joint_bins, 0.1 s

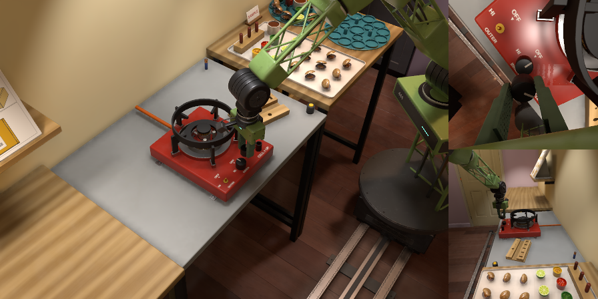R joints -18 40 89 0 52 -5, 885 262 937, 0 0 -100, 38 -93 0, 33. Torso joints 545. Base. Camera 1144 1233 1998, -13 -68 -72, -98 19 0

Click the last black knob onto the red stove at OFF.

128 130 125 128 130 114 59 128 128 128 128
